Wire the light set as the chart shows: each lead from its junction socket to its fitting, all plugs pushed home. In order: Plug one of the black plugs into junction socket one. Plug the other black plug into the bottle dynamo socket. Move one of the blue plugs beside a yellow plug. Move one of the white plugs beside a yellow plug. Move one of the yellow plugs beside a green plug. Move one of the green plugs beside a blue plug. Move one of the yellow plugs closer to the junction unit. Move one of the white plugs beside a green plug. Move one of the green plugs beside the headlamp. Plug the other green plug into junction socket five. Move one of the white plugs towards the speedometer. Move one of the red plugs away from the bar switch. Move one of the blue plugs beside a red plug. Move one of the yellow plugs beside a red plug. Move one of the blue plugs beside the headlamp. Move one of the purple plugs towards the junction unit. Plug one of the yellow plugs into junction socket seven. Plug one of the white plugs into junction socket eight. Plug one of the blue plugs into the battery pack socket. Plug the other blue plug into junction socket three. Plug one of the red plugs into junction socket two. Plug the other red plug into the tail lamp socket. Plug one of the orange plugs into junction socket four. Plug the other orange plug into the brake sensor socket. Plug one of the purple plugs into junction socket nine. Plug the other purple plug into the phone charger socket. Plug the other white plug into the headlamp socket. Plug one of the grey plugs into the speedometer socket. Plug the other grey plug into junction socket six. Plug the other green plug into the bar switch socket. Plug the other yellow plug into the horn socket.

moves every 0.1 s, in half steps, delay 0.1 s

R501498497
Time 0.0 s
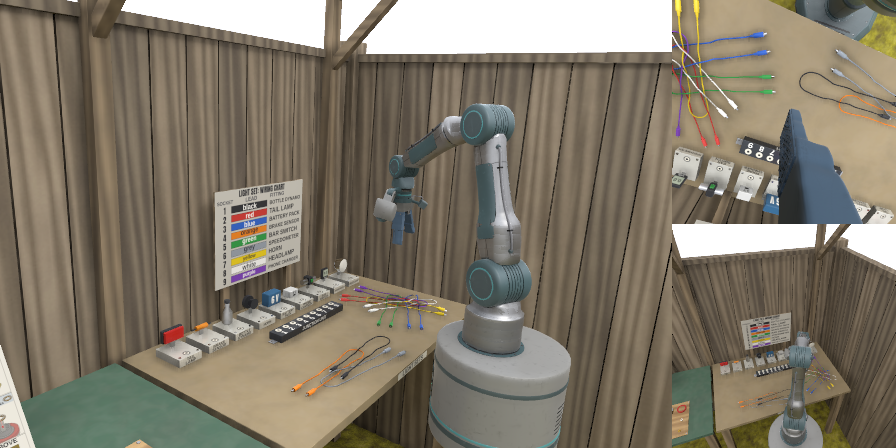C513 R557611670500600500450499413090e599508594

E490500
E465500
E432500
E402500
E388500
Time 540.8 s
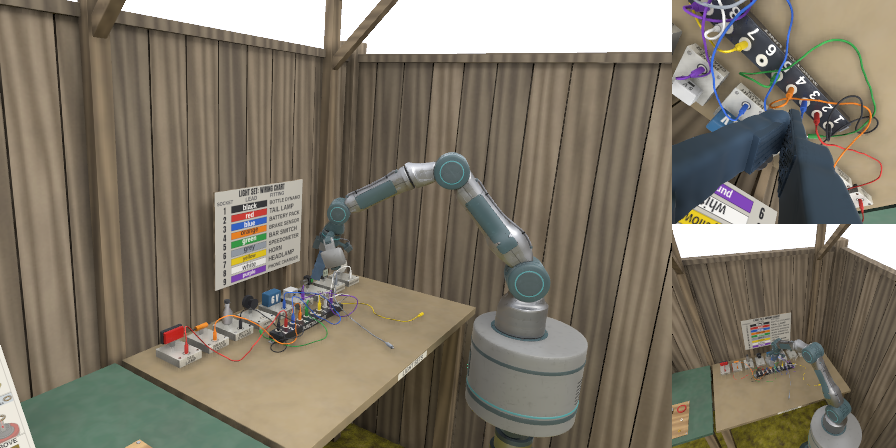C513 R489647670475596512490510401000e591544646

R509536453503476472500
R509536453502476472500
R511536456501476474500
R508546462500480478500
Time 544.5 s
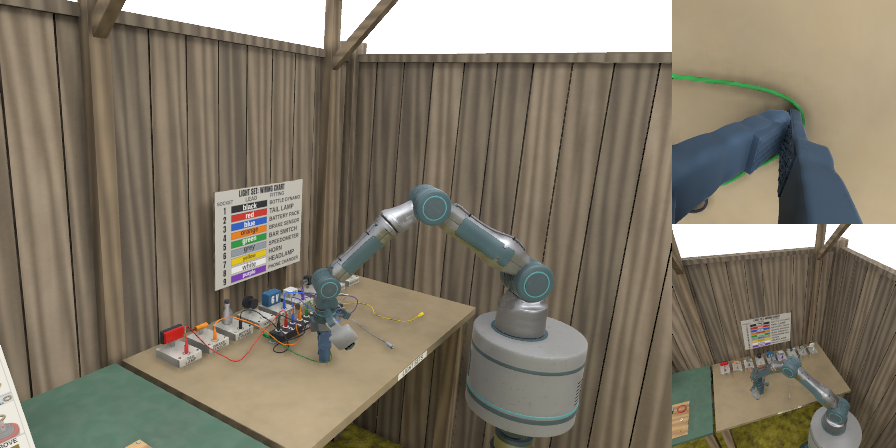C513 R500691613502599511521511403000e571567619

R514500451
R514500451
R512500453
R511500463
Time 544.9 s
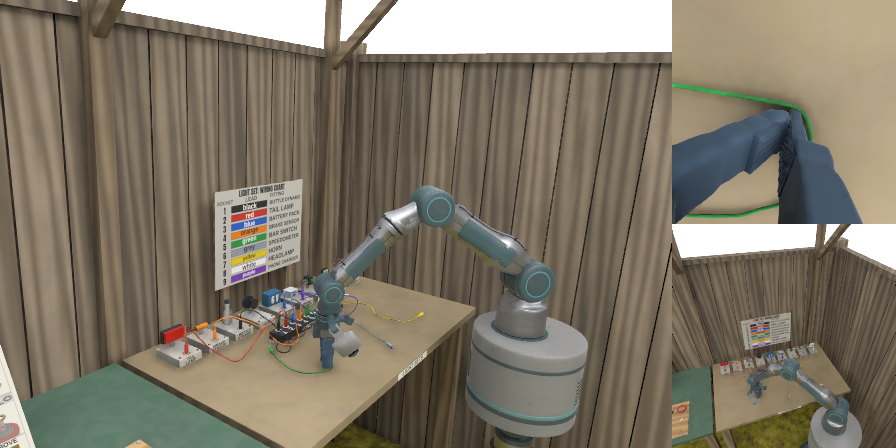C513 R502691604502599512521511403000e572566613

R508500471
hold
R503500494
hold
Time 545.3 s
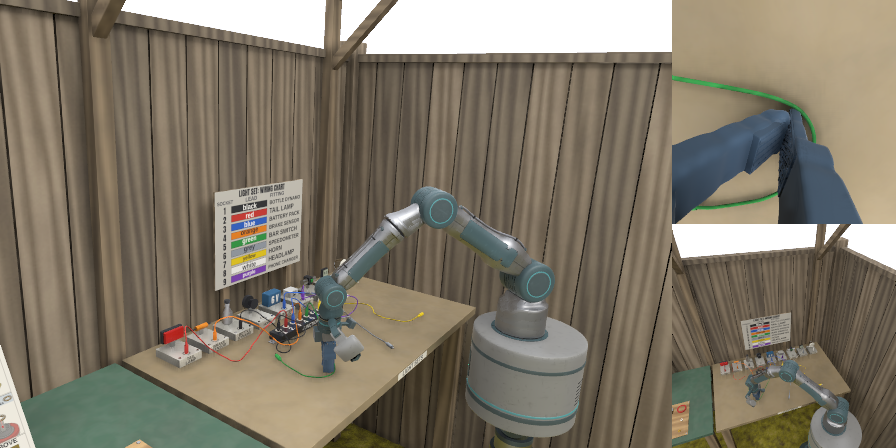C513 R503691599502599512521511403000e573567610

hold
hold
R502500498500498500540
R503500492500498500540
R503500488498500500540
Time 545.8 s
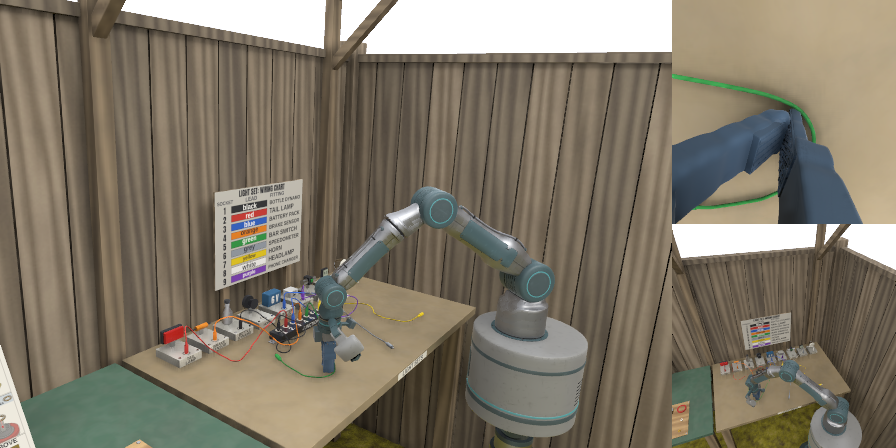C513 R503691598502599512521511403000e573567610

R504500486498500500540
R502500486498500500526
R501498504500500500500
hold
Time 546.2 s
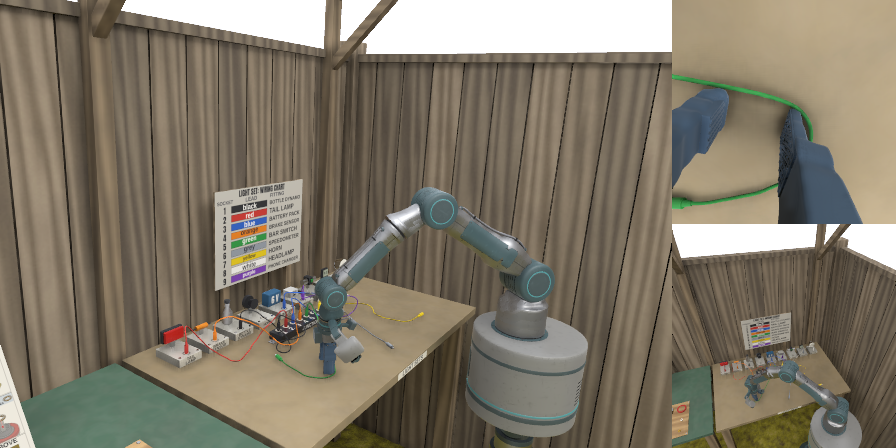C513 R503691596502599511521510403050e573567609

hold
hold
hold
hold
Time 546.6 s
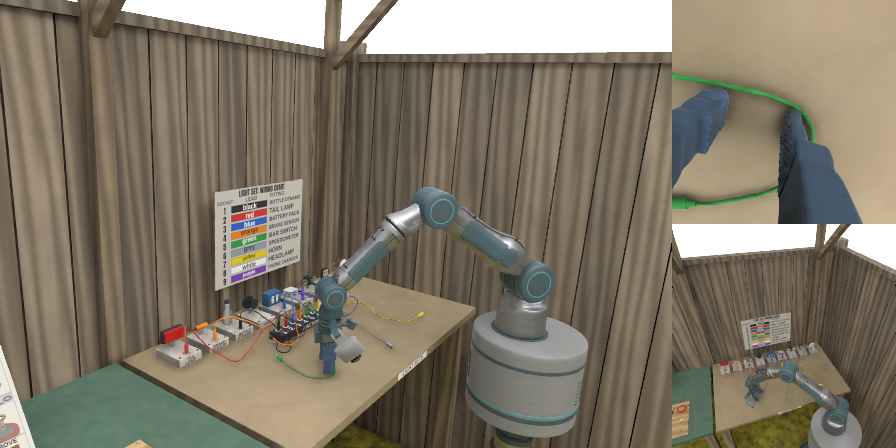C513 R503691597502599511521510403050e573567609

hold
R501496510
R500490516
R499476522
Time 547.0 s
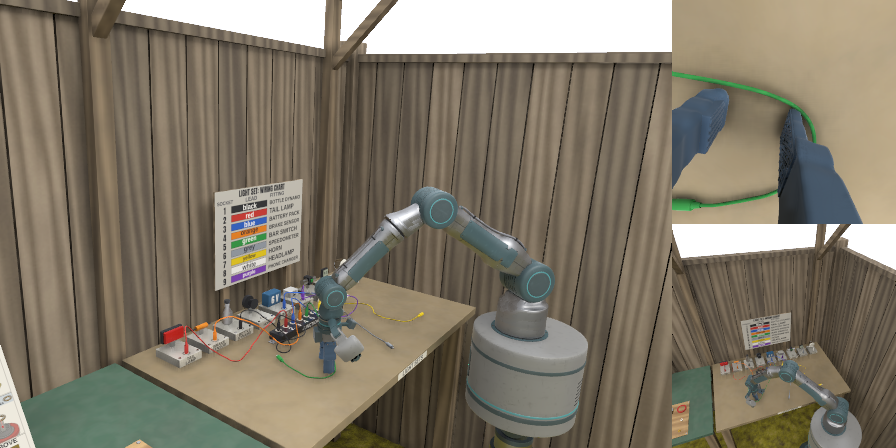C513 R503691598502599511521510403050e573567610

R501462522500500500500
R505452523497504496500
R513446522493508491500
R520444521490516485500
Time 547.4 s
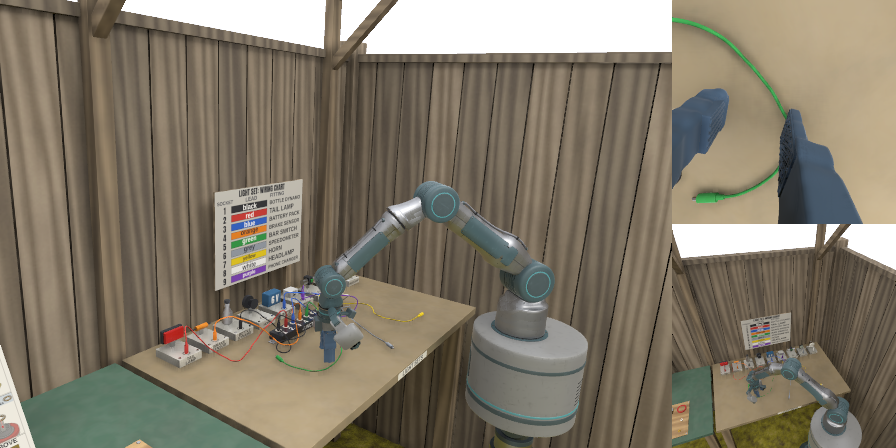C513 R503683603505599509519508402050e575563613

R528448520489520478500
R534458524487524476500
R539472528484524476500
R545486534484524475500
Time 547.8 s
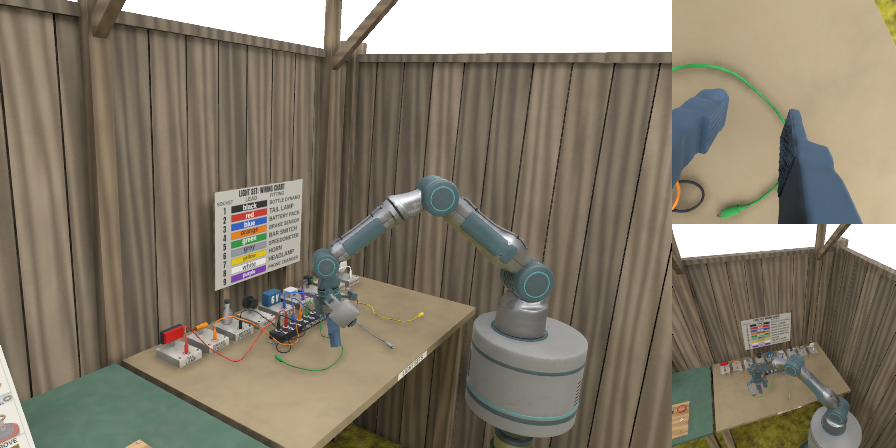C513 R509674607519598498505497400050e576560619

R547496538484524473500
R547502538486524473500
R549502540486524475484
R549500540486524475500
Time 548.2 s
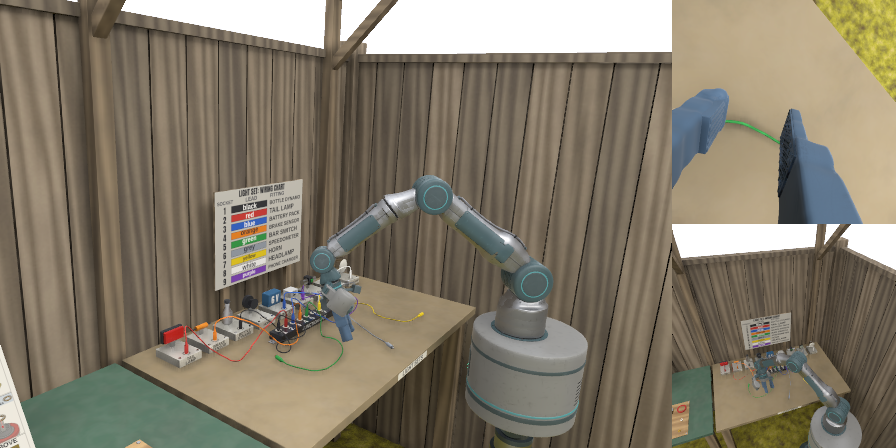C513 R518674615536592483486487402050e574561628

R549500540484524475500
R547500538484526475500
R548500538485526474500
R547500539485524476500
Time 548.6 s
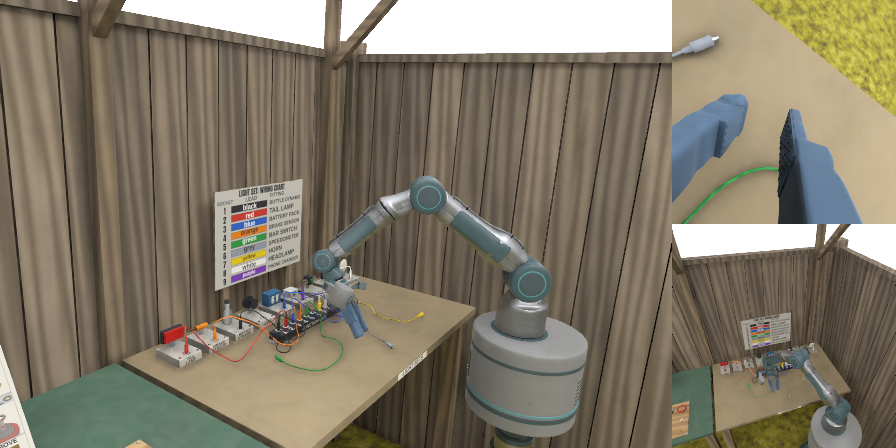C513 R528674623546581464465480409034e573563638

R548500539484522475500
R546500538485524476500
R546500539485524476500
R546498539485524475500
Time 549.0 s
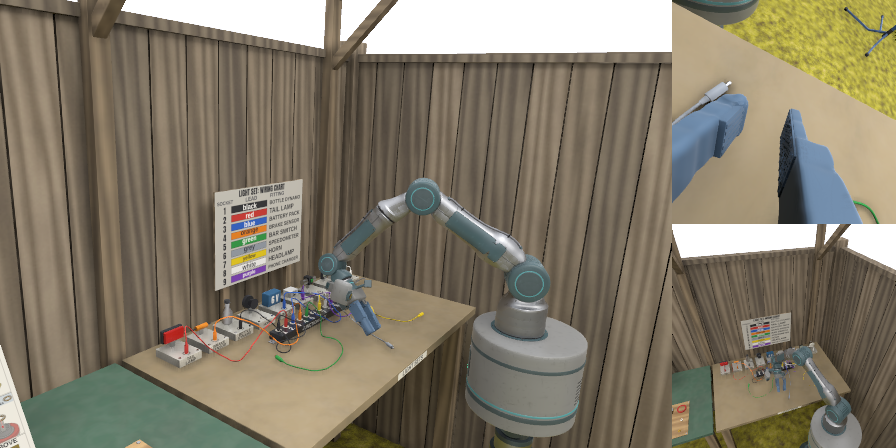C513 R537675631552567447446478419034e572566649

R544498538484524473500
R542502537484524474500
R539504534483524475500
R533512526485522478500
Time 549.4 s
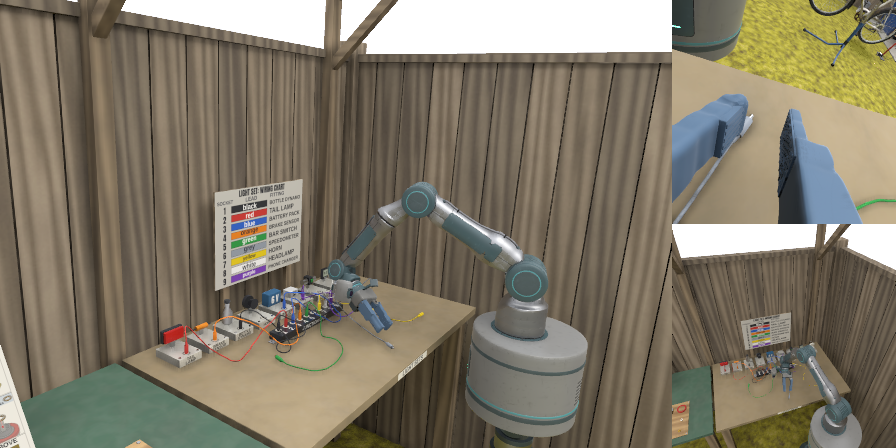C513 R546675639552550431428481433034e572571661

R523518516488520480500
R512520508491514484500
R504516502495510490500
R502508498
